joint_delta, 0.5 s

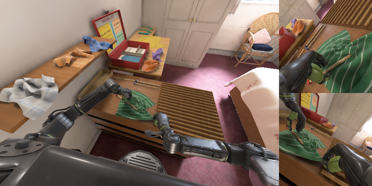R joints 41 36 -95 124 -19 -76 103, 373 -28 727, 29 28 -91, 95 2 31, 0, tips 15 45 122, 21 56 125, 4 56 124, -13 52 122, -28 54 109. L joints 31 39 -38 101 45 -72 10, 483 197 731, -14 5 -99, -88 45 15, 28, tips 15 -25 125, 21 -68 126, 4 -68 126, -13 -69 122, -27 -71 109. Torso joints 352. Base. Head 12 50. Camera 97 16 1316, 63 13 -77, 21 -98 0

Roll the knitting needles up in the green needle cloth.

Rt502510496i500492497m500498499r500500500l500500500 L452505506491475587488498t500499500i500501500m500501500r500501500l500501500 B500500500 E499500
